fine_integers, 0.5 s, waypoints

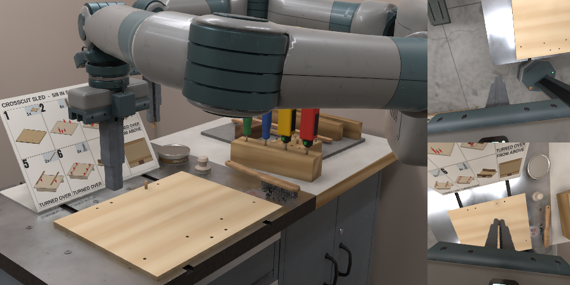R 684 -221 223, -1 0 -100, -80 -60 1, 6. L 615 285 258, 0 0 -100, -53 -85 0, 0. Base. Camera 314 1114 624, 15 -93 -32, -99 -16 1
68355,-22094,22259,28016,-14009,-175,585,61470,28460,25773,-30157,8681,2,0,0,0,0

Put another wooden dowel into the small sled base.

77376,-13241,8472,29951,-9471,-45,0,61459,28538,25750,-30159,8681,1,0,-3,-5,5
